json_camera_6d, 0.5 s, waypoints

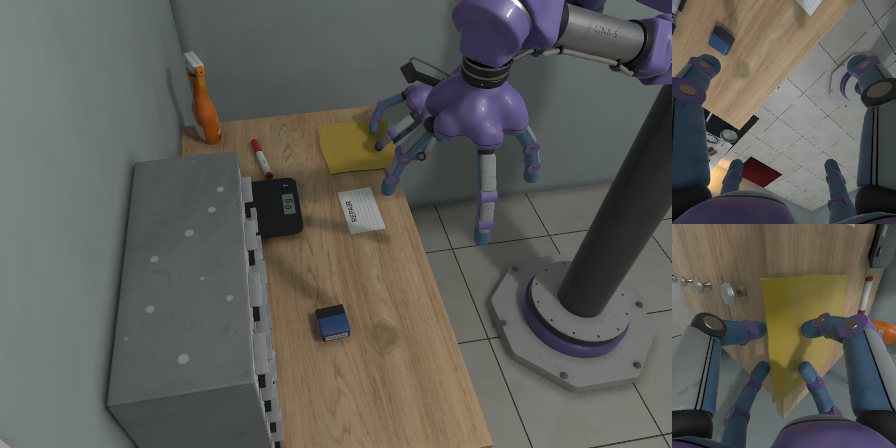R 124 -199 1335, -70 55 45, -60 -80 4, 68, tips 0 -44 178, 44 0 178, 0 44 178, -43 0 178. L 188 -67 821, 1 67 75, -12 -74 66, 195, tips 0 110 179, 110 0 179, 0 -110 179, -110 0 179. Camera 866, -1 -67 -75
{"right": {"position": [0.124, -0.199, 1.335], "rotation": [-0.383, 0.246, -0.890, -0.605, -0.795, 0.041], "gripper": 0.068, "thumb": [0.000, -0.044, 0.178], "index": [0.044, 0.000, 0.178], "middle": [0.000, 0.044, 0.178], "ring": [-0.043, 0.000, 0.178]}, "left": {"position": [0.188, -0.067, 0.821], "rotation": [-0.993, 0.092, -0.070, -0.116, -0.741, 0.662], "gripper": 0.195, "thumb": [0.000, 0.110, 0.179], "index": [0.110, 0.000, 0.179], "middle": [0.000, -0.110, 0.179], "ring": [-0.110, 0.000, 0.179]}}

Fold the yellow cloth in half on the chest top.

{"right": {"position": [0.130, -0.205, 1.332], "rotation": [-0.394, 0.252, -0.884, -0.615, -0.787, 0.050], "gripper": 0.042, "thumb": [0.000, -0.027, 0.179], "index": [0.027, 0.000, 0.179], "middle": [0.000, 0.028, 0.179], "ring": [-0.026, 0.000, 0.179]}, "left": {"position": [0.188, -0.067, 0.821], "rotation": [-0.993, 0.092, -0.071, -0.116, -0.740, 0.662], "gripper": 0.195, "thumb": [0.000, 0.110, 0.179], "index": [0.110, 0.000, 0.179], "middle": [0.000, -0.110, 0.179], "ring": [-0.110, 0.000, 0.179]}}
